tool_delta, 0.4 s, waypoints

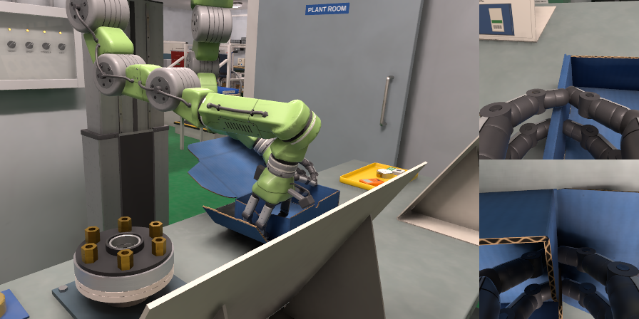R 63 369 753, -20 97 17, -65 0 -76, 0, tips 18 -8 143, 18 4 142, -18 7 143, -18 -5 143. L 202 324 930, 75 55 -36, -50 14 -85, 0, tips 19 11 143, 18 1 137, -18 -10 144, -18 10 143. Base. Camera 1269, 1 27 96, 100 -5 0

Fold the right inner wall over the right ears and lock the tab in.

R498501514500497500500t500518490i500475484m500472483r500528482 L492499504500498500512t500503501i500488506m500500500r500501502 B500500500
